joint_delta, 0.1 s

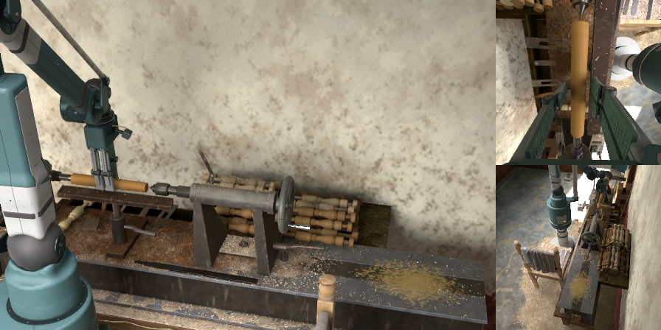R joints -67 -2 134 0 88 -86, 223 449 225, 2 3 -100, -46 -89 -4, 54. Torso joints 174. Camera 246 -1465 1274, 19 86 -48, 97 -23 -1

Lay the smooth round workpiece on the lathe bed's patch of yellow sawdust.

R500500500500500500460
